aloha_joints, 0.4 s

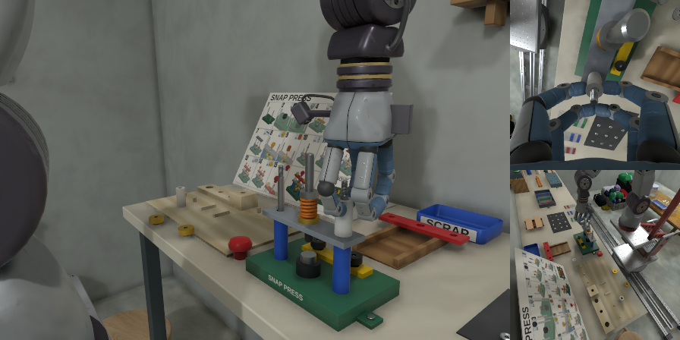R joints 8 10 131 0 39 -27, 672 -51 948, 1 0 -100, 95 33 1, 15, tips 18 -16 131, 18 16 130, -18 5 130, -18 -5 131. Torso joints 374. Camera 325 -316 1104, 57 79 -22, 81 -59 -2
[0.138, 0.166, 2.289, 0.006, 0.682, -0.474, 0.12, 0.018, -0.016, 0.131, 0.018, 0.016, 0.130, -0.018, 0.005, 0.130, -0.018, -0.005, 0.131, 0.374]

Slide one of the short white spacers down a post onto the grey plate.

[0.138, 0.164, 2.288, 0.006, 0.684, -0.474, 0.14, 0.018, -0.017, 0.131, 0.018, 0.017, 0.130, -0.018, 0.006, 0.130, -0.018, -0.006, 0.131, 0.374]
